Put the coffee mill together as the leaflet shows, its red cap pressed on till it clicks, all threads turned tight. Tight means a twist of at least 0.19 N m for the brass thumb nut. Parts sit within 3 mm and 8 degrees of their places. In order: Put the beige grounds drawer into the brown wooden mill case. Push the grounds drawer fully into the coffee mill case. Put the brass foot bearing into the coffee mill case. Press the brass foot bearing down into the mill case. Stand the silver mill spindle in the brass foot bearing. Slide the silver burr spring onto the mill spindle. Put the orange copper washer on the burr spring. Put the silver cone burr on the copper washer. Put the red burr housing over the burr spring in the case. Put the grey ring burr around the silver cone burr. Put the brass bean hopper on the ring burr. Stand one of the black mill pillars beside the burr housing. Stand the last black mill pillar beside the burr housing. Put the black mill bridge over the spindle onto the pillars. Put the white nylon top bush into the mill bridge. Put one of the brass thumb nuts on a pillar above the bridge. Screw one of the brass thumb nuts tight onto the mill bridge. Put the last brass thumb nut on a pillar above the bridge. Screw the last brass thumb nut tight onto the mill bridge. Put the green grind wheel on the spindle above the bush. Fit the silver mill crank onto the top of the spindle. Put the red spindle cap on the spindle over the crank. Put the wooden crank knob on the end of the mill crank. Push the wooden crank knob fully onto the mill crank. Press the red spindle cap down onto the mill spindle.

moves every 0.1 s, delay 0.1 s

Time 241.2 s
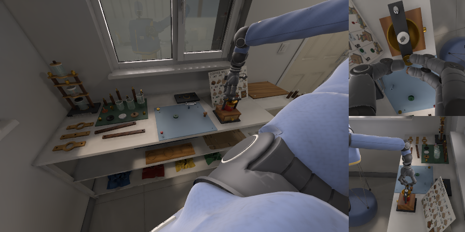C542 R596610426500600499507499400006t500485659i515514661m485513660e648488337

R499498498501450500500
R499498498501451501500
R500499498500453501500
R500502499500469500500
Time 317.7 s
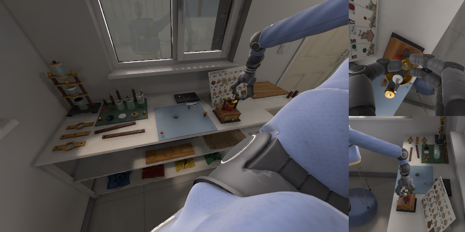C542 R622613430501600500547499412013t500480658i515514660m485516661e646480331

R499498498500524500500t500517490i500486491m500482489
R499498499500524500500t500518490
R499498499500524500500
R499498499500525500500
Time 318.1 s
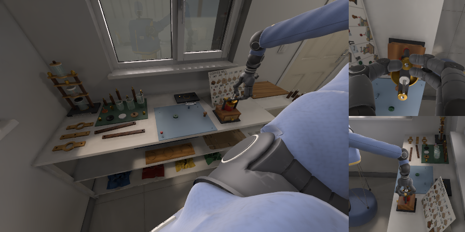C542 R622613429500600499514499401013t500480658i515513660m485516661e649484331

R499498499500525500500i500485490m500481488
R499498499500524500500
R499498499500524500500
R499498499500525500500
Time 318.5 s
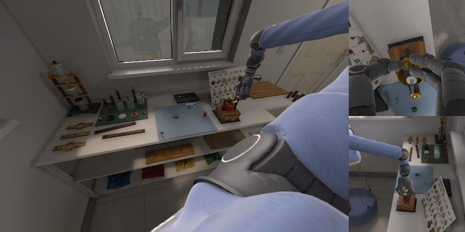C542 R622613429500600499478499402012t500480658i515513660m485516661e652488331

R499498499500525499500
R498498499500524499500
R498499499500515500500
Ri500488491m500478486
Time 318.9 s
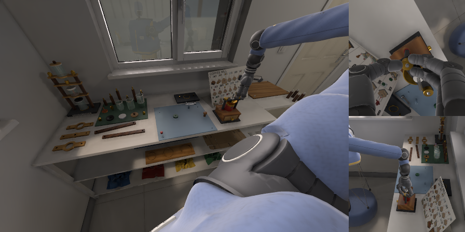C542 R622613429500600499448500415012t500480658i515511659m485518662e653491331

R498499499500502500500
hold
hold
R500498499500500500500
